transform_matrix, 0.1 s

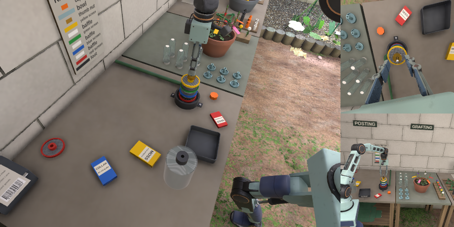R 531 -327 196, -1 1 -100, -6 100 1, 49. Base. Camera 468 301 666, 13 -62 -78, -95 -30 8
matrix: -0.998 -0.065 -0.010 0.531 -0.065 0.998 0.009 -0.327 0.009 0.009 -1.000 0.196; gripper: 0.049
base: 0.000 0.000 0.000

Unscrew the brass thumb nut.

matrix: -0.998 -0.065 -0.005 0.531 -0.065 0.998 0.001 -0.327 0.005 0.002 -1.000 0.168
